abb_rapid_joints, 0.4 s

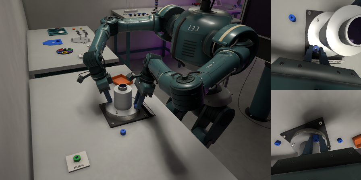R joints 88 20 -100 82 -75 85 -112, 444 -56 58, -28 4 -96, -14 -99 0, 21. L joints 82 25 -99 127 -119 86 97, 344 38 58, 28 -4 -96, -14 -99 0, 21. Torso joints 407. Base. Camera 676 739 593, -36 -78 -51, -91 40 2
T_ROB_R: MoveAbsJ [87.5,19.8,-100.0,81.6,-75.0,84.8,-112.4], vmax, fine, tool0;
T_ROB_R: g_MoveTo 20.9;
T_ROB_L: MoveAbsJ [82.4,24.6,-99.1,127.2,-119.4,86.5,97.1], vmax, fine, tool0;
T_ROB_L: g_MoveTo 20.9;
Set_torso [406.6];
Set_base [0.0,0.0,0.0];

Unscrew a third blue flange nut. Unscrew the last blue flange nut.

T_ROB_R: MoveAbsJ [87.1,21.0,-99.3,82.8,-75.3,83.8,-107.7], vmax, fine, tool0;
T_ROB_R: g_MoveTo 36.0;
T_ROB_L: MoveAbsJ [82.4,26.1,-98.8,127.7,-119.3,84.6,91.7], vmax, fine, tool0;
T_ROB_L: g_MoveTo 36.0;
